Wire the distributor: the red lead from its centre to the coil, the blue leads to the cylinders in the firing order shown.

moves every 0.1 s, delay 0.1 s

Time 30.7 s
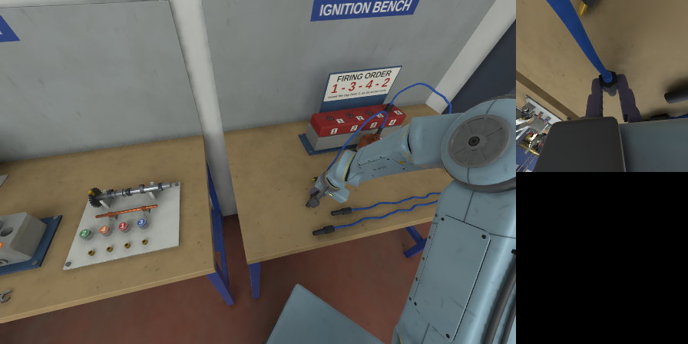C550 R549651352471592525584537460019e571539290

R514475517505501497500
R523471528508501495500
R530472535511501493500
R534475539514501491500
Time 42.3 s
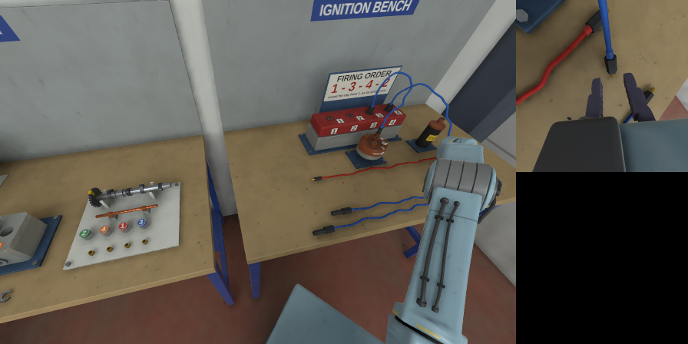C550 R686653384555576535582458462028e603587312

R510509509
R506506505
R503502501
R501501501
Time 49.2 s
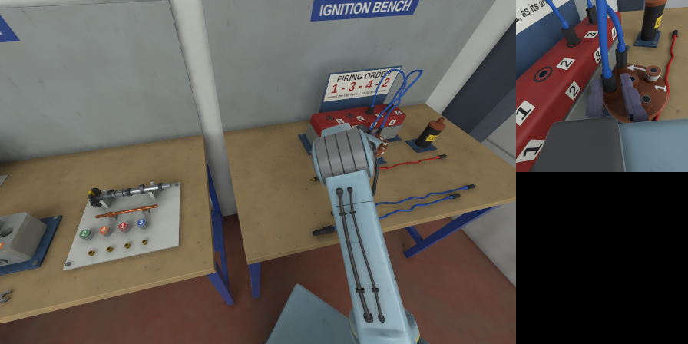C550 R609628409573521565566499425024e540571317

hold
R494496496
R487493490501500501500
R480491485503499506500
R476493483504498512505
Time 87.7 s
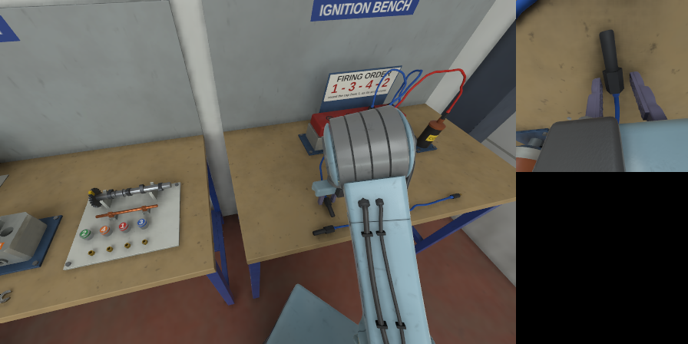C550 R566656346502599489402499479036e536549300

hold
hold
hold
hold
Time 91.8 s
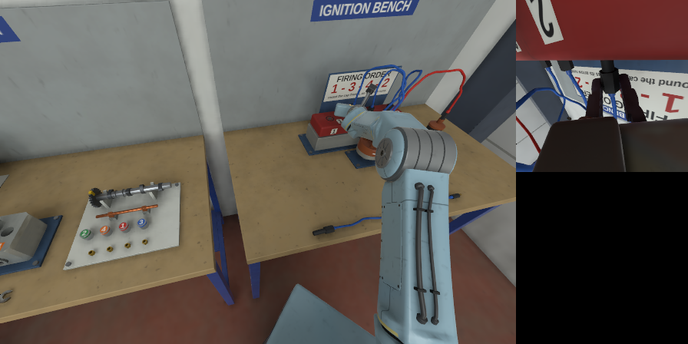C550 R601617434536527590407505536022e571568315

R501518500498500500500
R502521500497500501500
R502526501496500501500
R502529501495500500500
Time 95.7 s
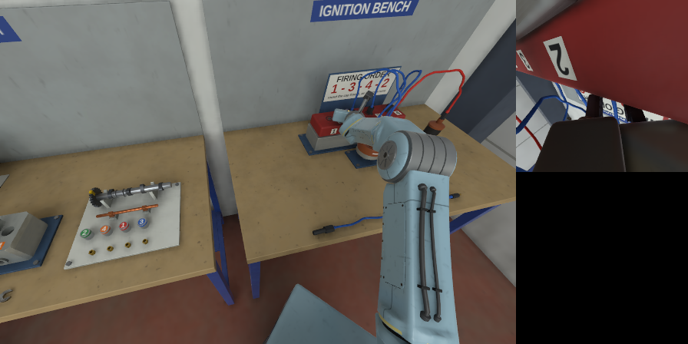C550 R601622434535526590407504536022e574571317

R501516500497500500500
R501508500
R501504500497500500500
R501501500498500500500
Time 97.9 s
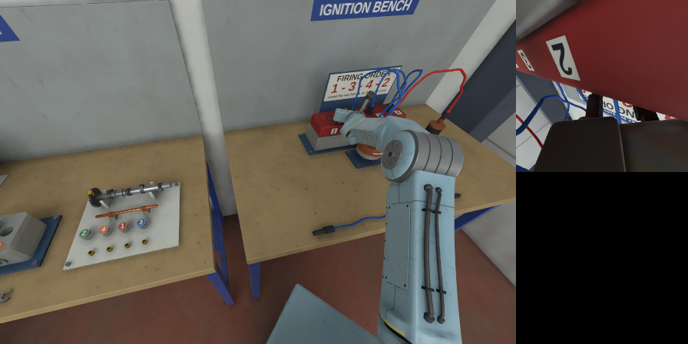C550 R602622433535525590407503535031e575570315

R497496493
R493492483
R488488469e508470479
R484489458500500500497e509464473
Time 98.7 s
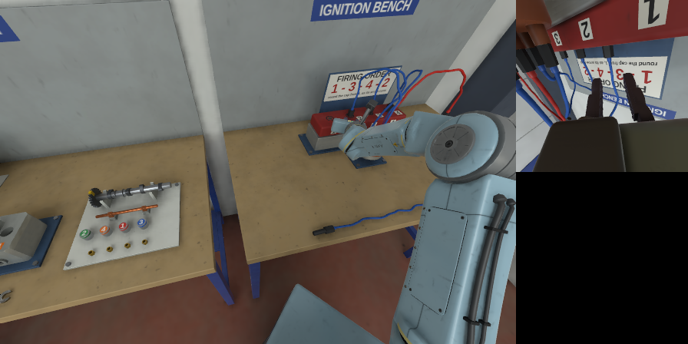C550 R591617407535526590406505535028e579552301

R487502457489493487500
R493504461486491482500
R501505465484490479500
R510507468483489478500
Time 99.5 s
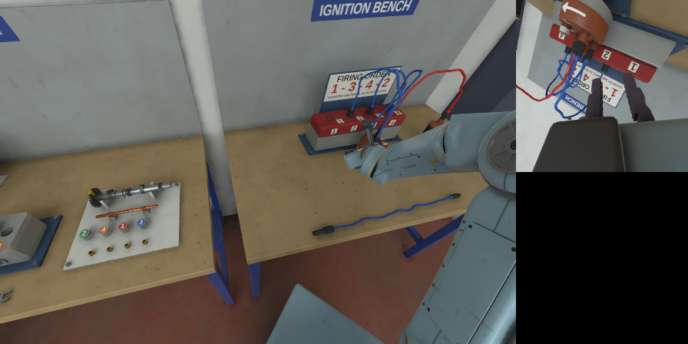C550 R596621378530547583421561494028e575535283

R538510491482489479500
R538510494482489479500
R539510495481489479500
R539509495481489480500
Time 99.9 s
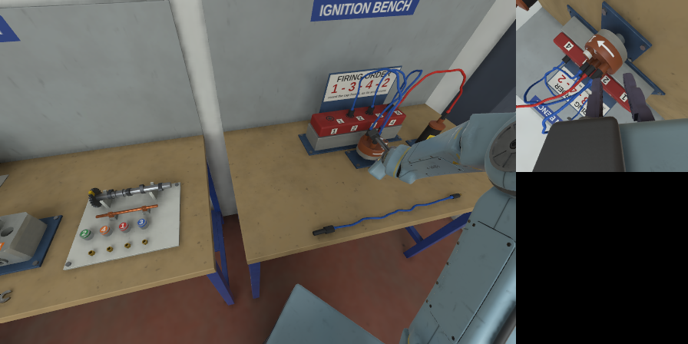C550 R613626374533558574448577463028e577536283

R539509495481489481500
R541510494480489481500
R541510494479488482500
R541509494478489483500
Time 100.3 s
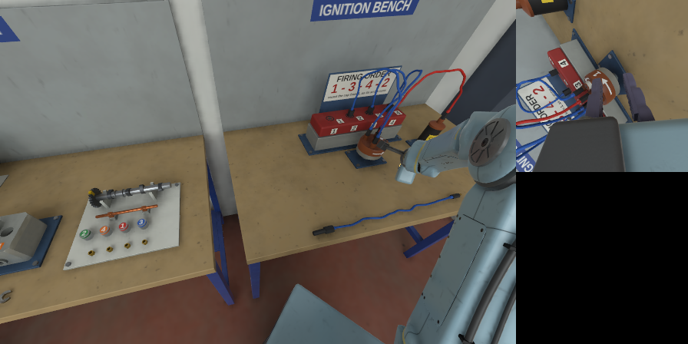C550 R630630372539568562480572433028e577539288

R543510493477490484500
R542511493476489485500
R544511492476490487500
R545512491475490488500e520522514
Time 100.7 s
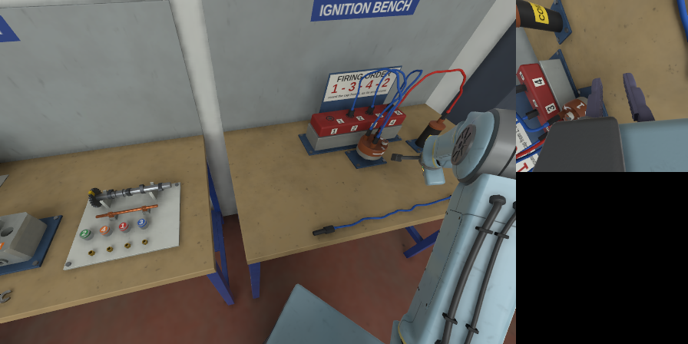C550 R649634368547577543507546411028e581546295

R544514489474491490500e524524512
R543515486475492493500e526526512
R540518483480494496500e525524508
R538521481486496497500e525522505
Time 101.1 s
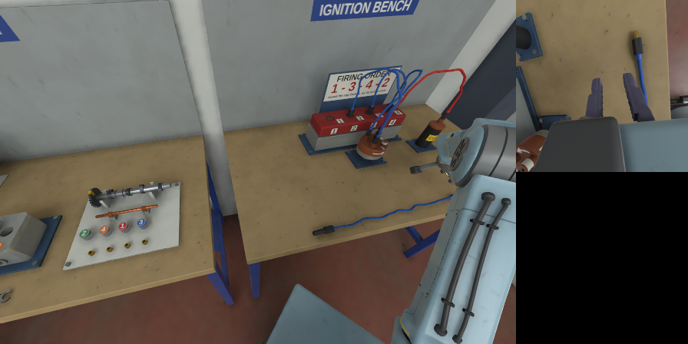C550 R668640363553583520523508403028e591556300

R528519483
R517514488498499500500
R508507494500500500500
R503502498
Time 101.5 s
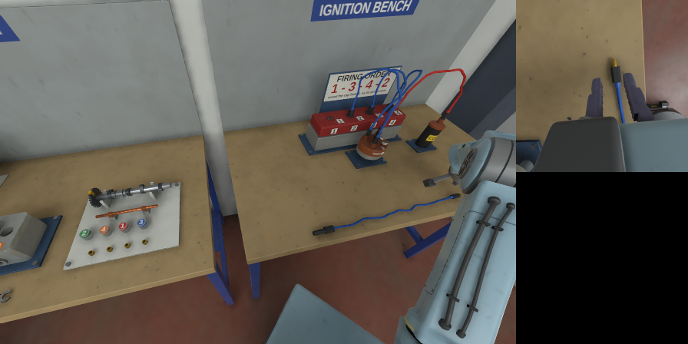C550 R678647356553583514526499404028e600563301

hold
hold
R501506498
R501513496
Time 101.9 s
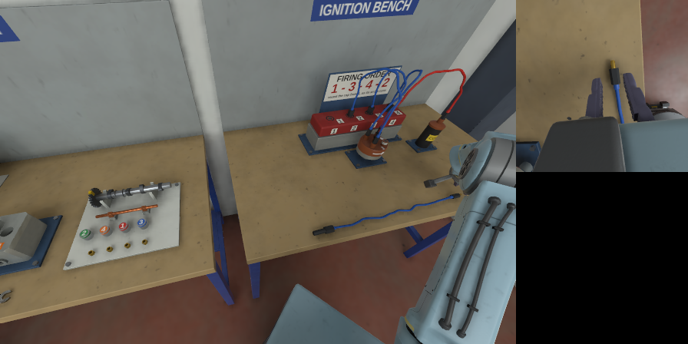C550 R679648356554583514526500403028e600563301

R501518495
R501519496500501500500
R500517498
R500511499
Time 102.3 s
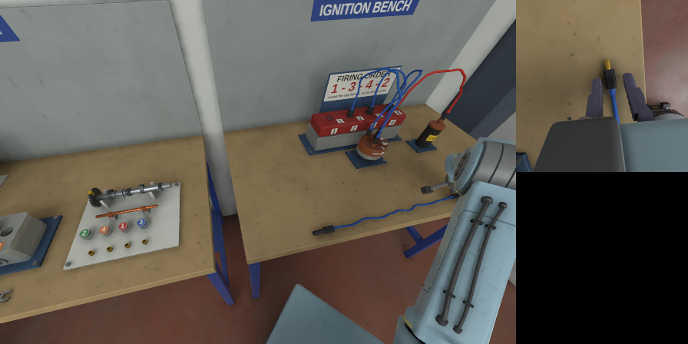C550 R679655354554583513525499403028e601566303

R500505500
hold
hold
R500500500500500500472
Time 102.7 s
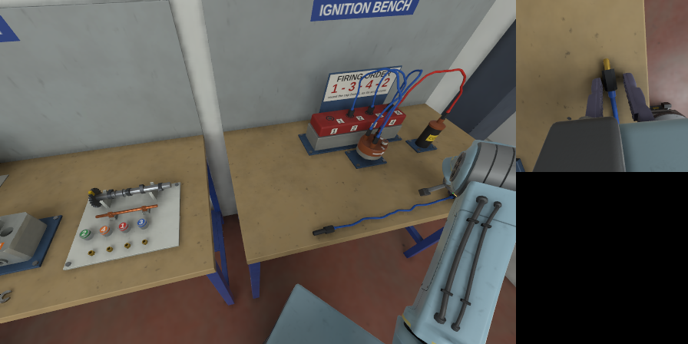C550 R679657354554583513525499403028e601568304

hold
hold
hold
hold
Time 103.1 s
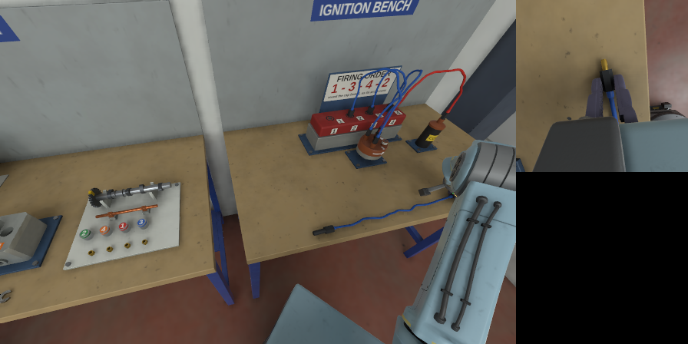C550 R679657354554583513525499403016e601568304

hold
hold
hold
R499491501501500501500
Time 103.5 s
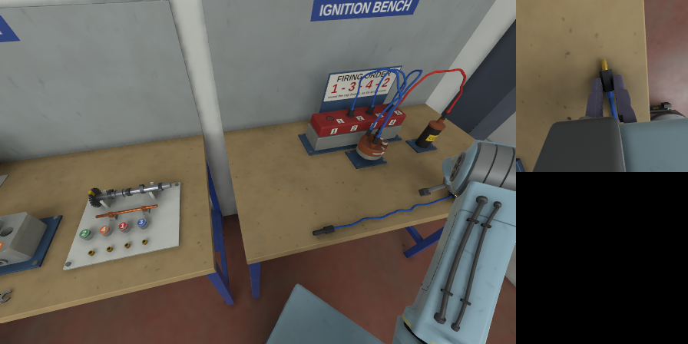C550 R679657354554583513525499403015e601568304

R499481502502502502500
R497468504507505504500
R495461506513508506500
R493456507518511509500
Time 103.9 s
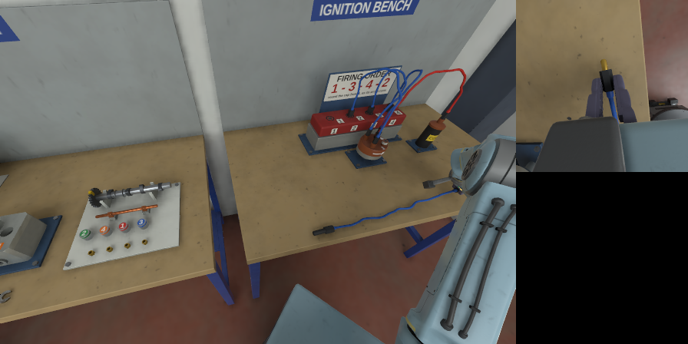C550 R678648355551584517520508402015e601563300

R492457508520514512500
R491458509520514513500
R490457509520515514500
R490457509520515516500
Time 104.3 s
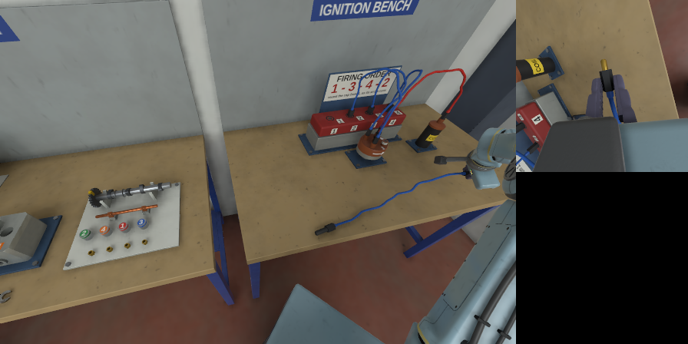C550 R674629359542585533496538408015e602553290

R489459510519514517500
R486460511518513517500
R482461514517514518500
R478468518516513519500
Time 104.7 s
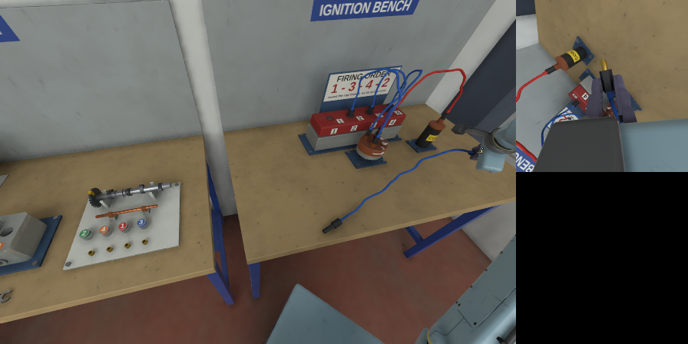C550 R669611364530582549465557426015e602545281

R474474522515513520500
R469482524515513521500
R467490526514512522500
R465498528513512523500
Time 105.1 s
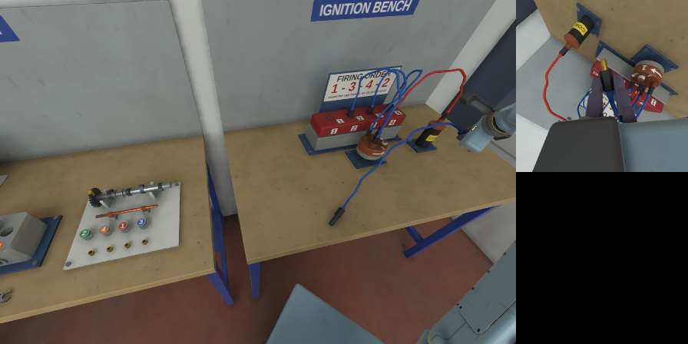C550 R657601374517577562434555449015e600543279

R465503528512512523500e502504504
R465509527511511524500
R468513525510510525500
R468519525509509525500
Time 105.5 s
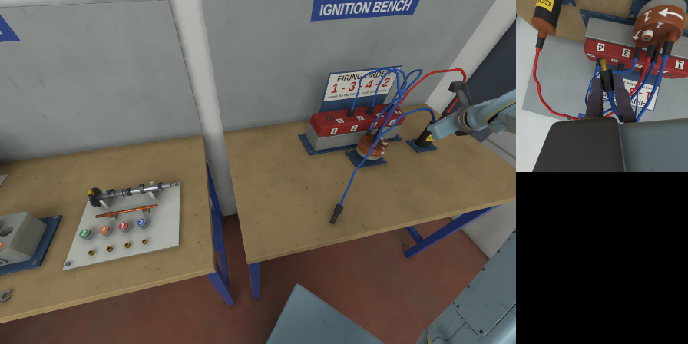C550 R642602386503568573410534472015e600544281

R471523522508508524500
R474529519507507521500
R478532517505505516500
R483527512503502508500
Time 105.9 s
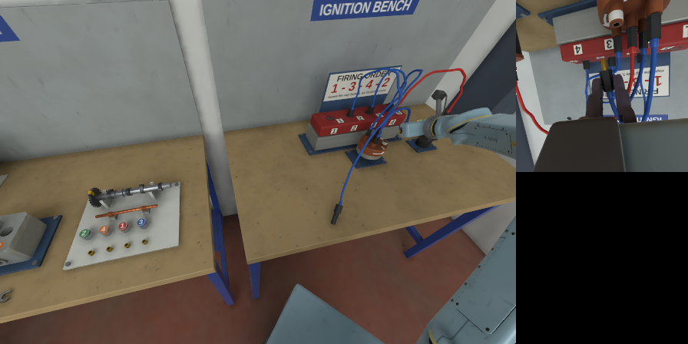C550 R629613395491558581401505485015e605550284

R489519508501501503500
R495509503
hold
hold
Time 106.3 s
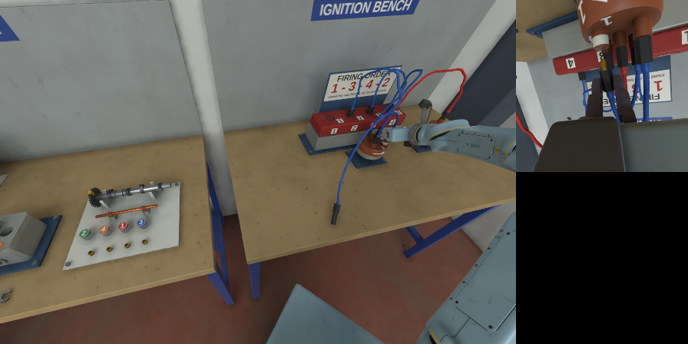C550 R625620398489556582401500487015e610555286

R500500500
hold
R500504500500500501500
R500508500500501502500
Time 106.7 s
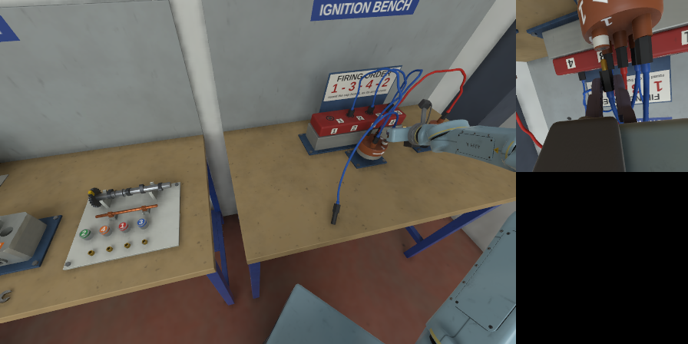C550 R625620398489556582401500487015e610555286

R500511500500501502500
R500510500
R500510500
R501511500499500499500
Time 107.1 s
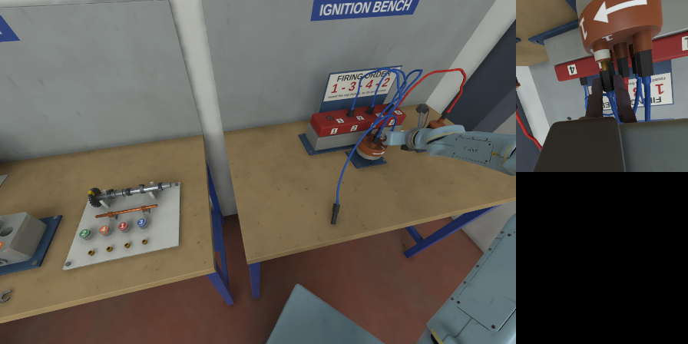C550 R625625398489556582401498488015e612558287

R501513500498500499500
R501514500
R501518500497500500500
R501520500
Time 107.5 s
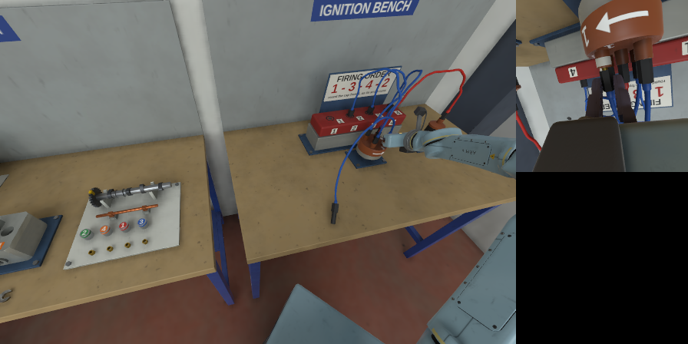C550 R625627399489556582401499488015e614559287

R500517500497500499500
R500516500
R500511500497500500500
R501506500498500500500
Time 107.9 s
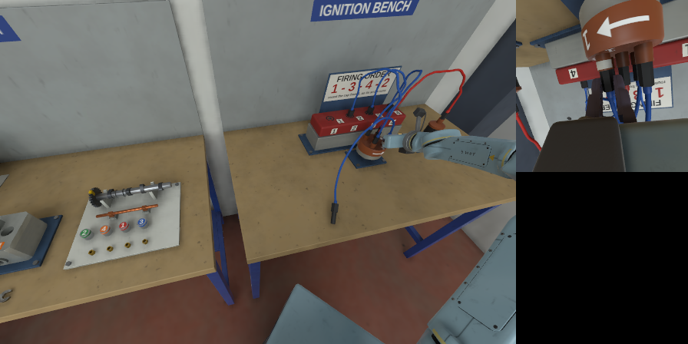C550 R625627399489556582401499488015e615560287

R501501500
R501498500499500501500
R500497500
hold
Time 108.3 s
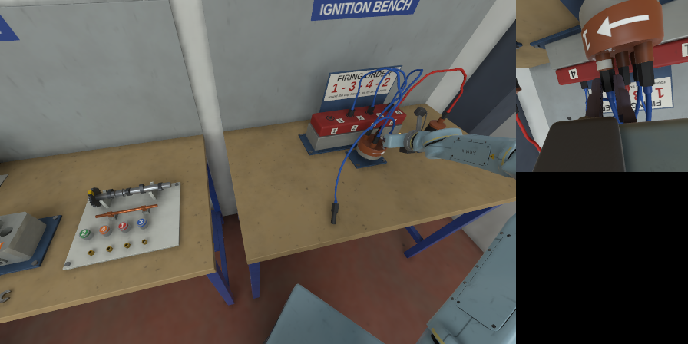C550 R625627398488556582401498487015e613559287

hold
R501497500501500500510
R501497499501500500509
R500498499
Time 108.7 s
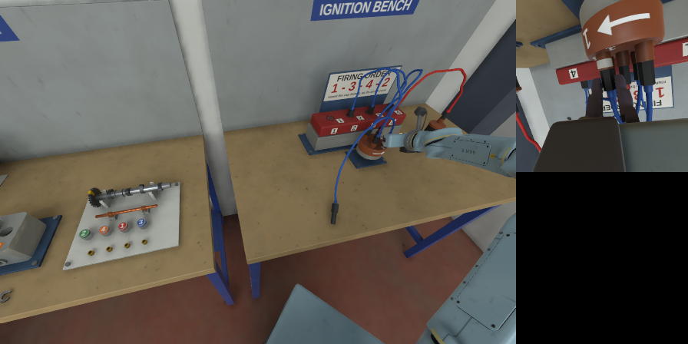C550 R625626398489556582401498487021e613559287

hold
R500502500
R502503500
R502503501
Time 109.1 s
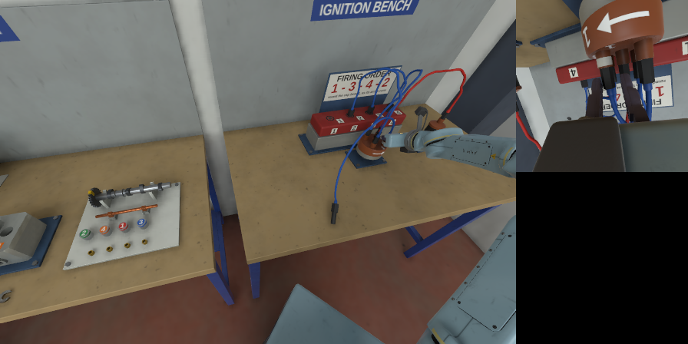C550 R625627398489556582401498487024e614559287

hold
hold
hold
R501497492499500499500
R501493484499499498500
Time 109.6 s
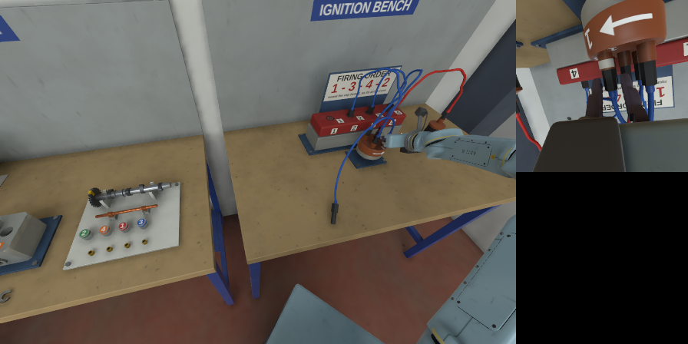C550 R626627398488556582401498487024e614560287

R498490475498496494500
R494491471497492489512
R487495471495487483500
R483501476493484479500
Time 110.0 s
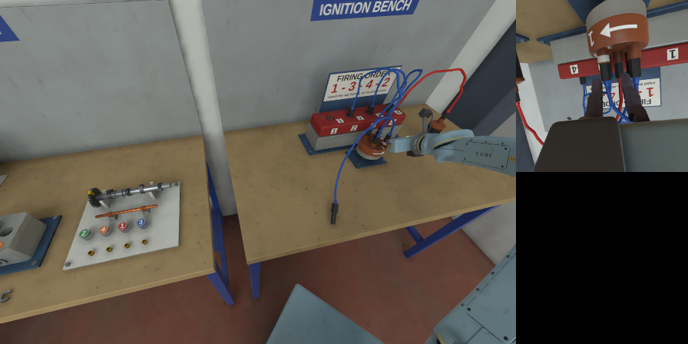C550 R625623389489559580402507481027e613552280

R479505481493482478500
R479505482493481479500
R480506482492481480500
R478506482492480480500
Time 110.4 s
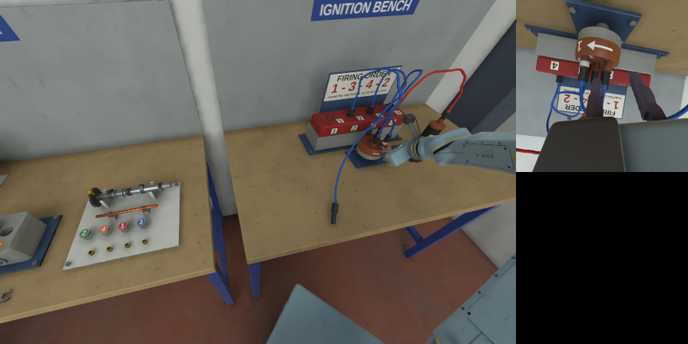C550 R617625379490570570417533455036e604544277

R477505482492479481500
R478505482492479483500
R478505482492478483500
R479506482492477484500
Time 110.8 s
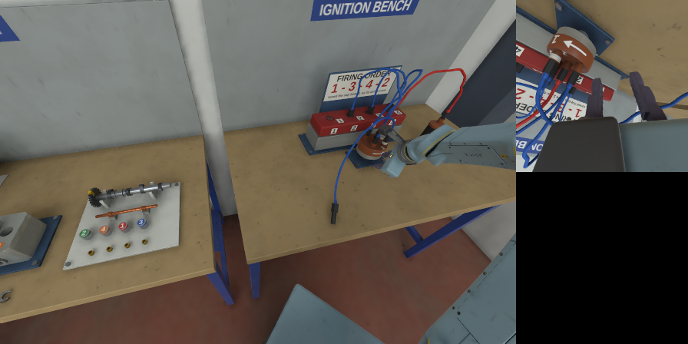C550 R607627371491581558448546428036e593538277

R478506483492477485500
R478506483492477486500
R478505482492476487500e487494498
R479505482492476487500e489494498
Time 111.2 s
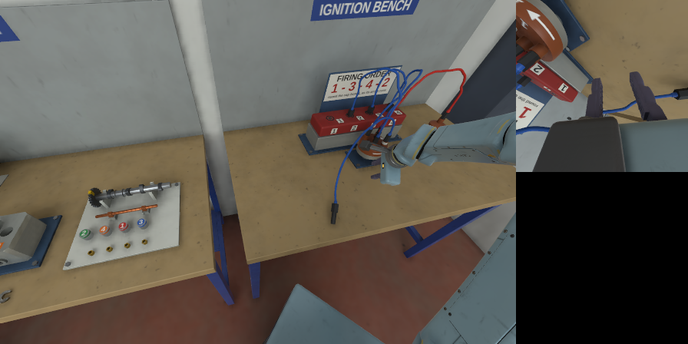C550 R597629363492589545488544411036e585535277

R478505482492475488500e488495498
R477505483492474490500
R478506482491474490500
R478505482491474491500
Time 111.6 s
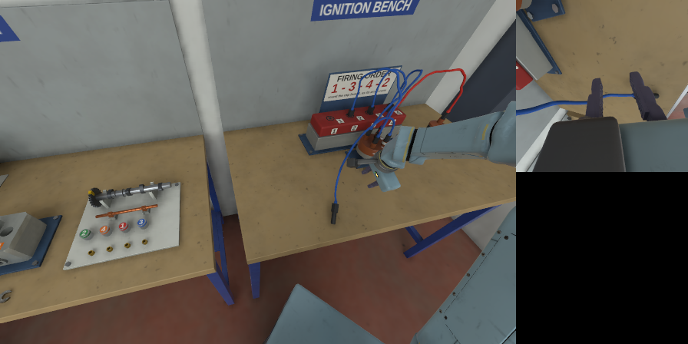C550 R588632355494595532529532410036e580533276

R477505482491473492500
R478506482491473493500
R478506483491474495500
R478506483491474496500
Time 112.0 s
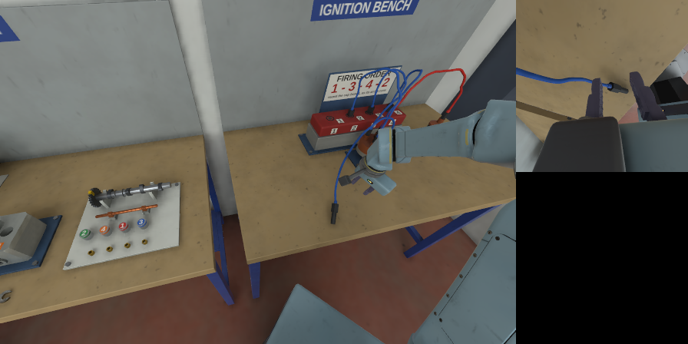C550 R578634348496599517567515427036e576531276

R479508483491473496500
R478509483491473497500
R477513484492478499500
R476517485493482499500
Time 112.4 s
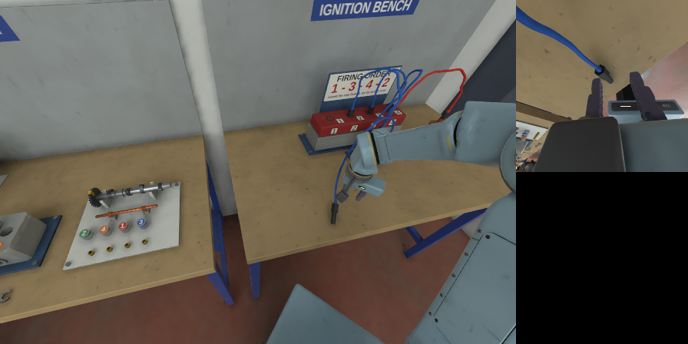C550 R569637340498600502591503458036e574532278

R480516489496489499500
R485513492
R492507496
R497502499500500500500
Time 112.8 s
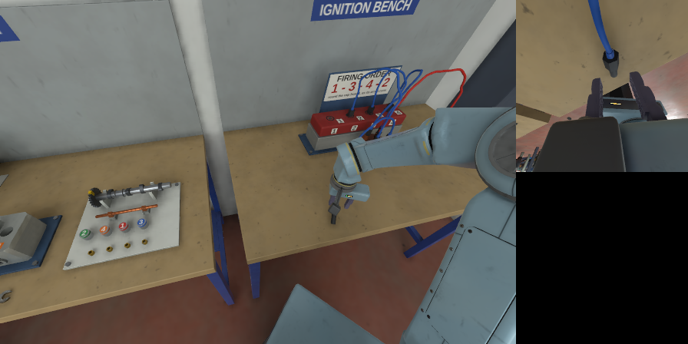C550 R560644335499600495597500475036e571534282

R500500500
hold
R501501500
R503505501502500500500
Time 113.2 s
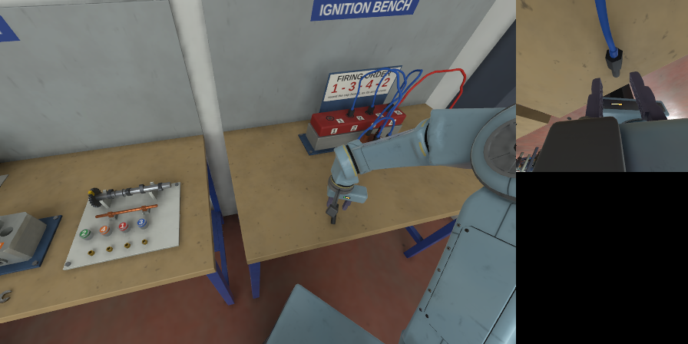C550 R559644335499600495597499475036e571534282

R505511503504499499500
R505515504504499499500
R504517505
R503514505501500500500
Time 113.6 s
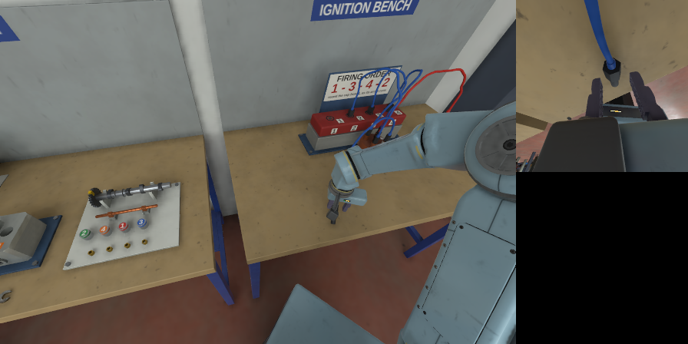C550 R561649336500600500597500476036e572535284

R502509504
R501504502
hold
hold
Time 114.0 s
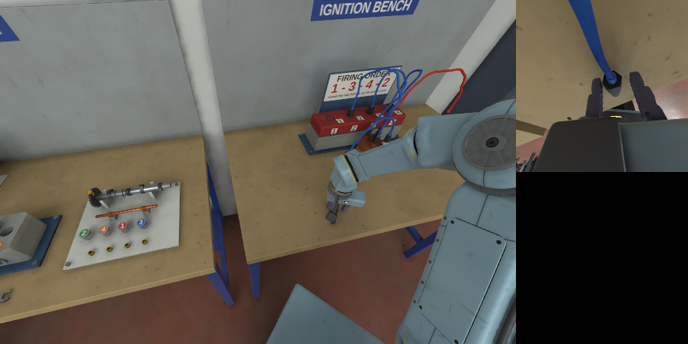C550 R562653337500600500597500476036e572538288

R500500500500500500464
hold
hold
hold
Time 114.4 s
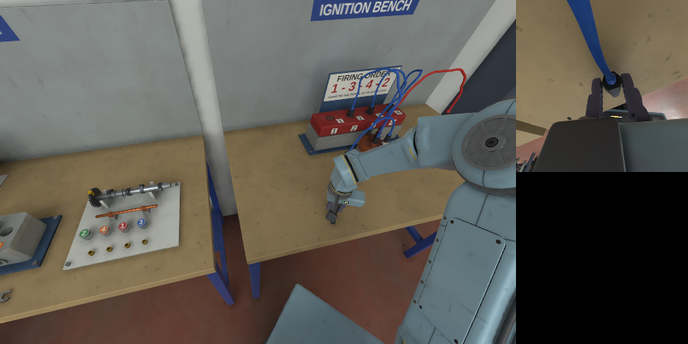C550 R562653337500600500597500476025e572538288

hold
hold
hold
hold
